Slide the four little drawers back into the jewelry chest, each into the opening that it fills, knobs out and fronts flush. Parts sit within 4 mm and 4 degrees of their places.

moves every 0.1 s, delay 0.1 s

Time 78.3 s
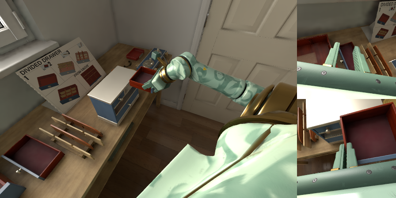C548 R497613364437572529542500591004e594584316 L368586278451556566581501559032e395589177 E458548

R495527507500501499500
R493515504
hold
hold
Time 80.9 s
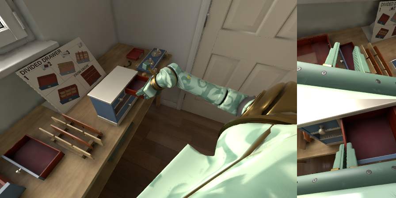C548 R487625366437573526539500592004e585592317 L369586278451556566581501559032e396589177 E458548

R497499499
R499499499500500500500
hold
hold
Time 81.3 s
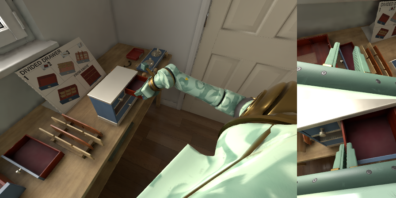C548 R486625366438573528542500591004e583593317 L369586278451556566581501559032e395589177 E458548

R489500505
R477501510500499500500
R473500512
R476499510500499500500
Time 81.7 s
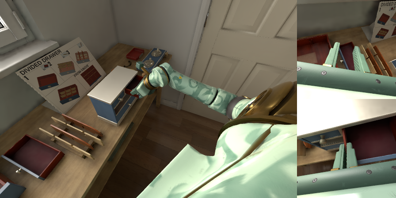C548 R479626370438573528541501591004e578594320 L369586278451556566581501559032e395589177 E458548

R484499506
R492499502500500500528
R497499500
hold
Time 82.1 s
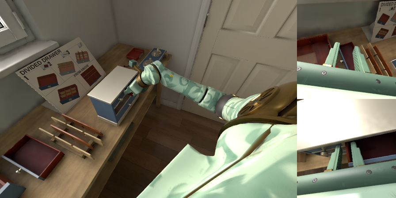C548 R473626372438573528541501591032e570595323 L369586278451556566581501559032e395589177 E458548

hold
R503497499
R512486496
R522477493
